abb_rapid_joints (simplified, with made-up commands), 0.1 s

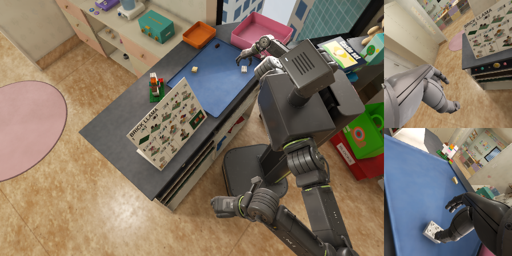R joints -59 6 79 114 85 -69 -47, 43 -544 78, 2 0 -100, 96 -27 2, 54, tips 13 6 105, 20 72 106, 5 73 105, -8 34 56, -18 33 50. L joints 134 90 -102 134 94 -81 31, 379 300 361, 0 0 -100, -97 26 0, 30, tips 13 -10 104, 12 -69 105, 5 -37 63, -8 -34 55, -17 -32 50. Torso joints 719. Base. Camera 454 389 1157, -2 -45 -89, -99 15 -6
T_ROB_R: MoveAbsJ [-58.9,5.5,78.6,114.2,85.4,-68.7,-46.7], v10, fine, tool0;
T_ROB_R: g_MoveTo 54.5;
T_ROB_R: Set_thumb [12.8,5.5,104.7];
T_ROB_R: Set_index [19.7,72.4,105.6];
T_ROB_R: Set_middle [5.1,72.8,105.3];
T_ROB_R: Set_ring [-8.3,33.8,55.5];
T_ROB_R: Set_little [-17.7,33.1,50.0];
T_ROB_L: MoveAbsJ [133.7,90.0,-101.6,133.6,94.1,-81.1,31.2], v10, fine, tool0;
T_ROB_L: g_MoveTo 30.1;
T_ROB_L: Set_thumb [12.7,-9.9,104.2];
T_ROB_L: Set_index [12.3,-68.6,105.5];
T_ROB_L: Set_middle [5.4,-36.6,62.7];
T_ROB_L: Set_ring [-8.2,-33.6,55.1];
T_ROB_L: Set_little [-17.5,-32.4,50.1];
Set_torso [719.2];
Set_base [0.0,0.0,0.0];

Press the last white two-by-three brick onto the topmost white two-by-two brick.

T_ROB_R: MoveAbsJ [-59.2,5.1,78.9,113.4,85.8,-68.8,-47.8], v80, fine, tool0;
T_ROB_R: g_MoveTo 54.8;
T_ROB_R: Set_thumb [12.9,4.8,104.4];
T_ROB_R: Set_index [20.1,72.9,105.5];
T_ROB_R: Set_middle [5.1,72.9,105.3];
T_ROB_R: Set_ring [-8.3,34.0,54.8];
T_ROB_R: Set_little [-17.5,33.1,50.1];
T_ROB_L: g_MoveTo 30.2;
T_ROB_L: Set_thumb [12.1,-9.9,104.9];
T_ROB_L: Set_index [12.4,-68.7,105.5];
T_ROB_L: Set_middle [5.4,-36.6,62.8];
T_ROB_L: Set_ring [-8.2,-33.7,54.5];
T_ROB_L: Set_little [-17.2,-32.5,50.2];
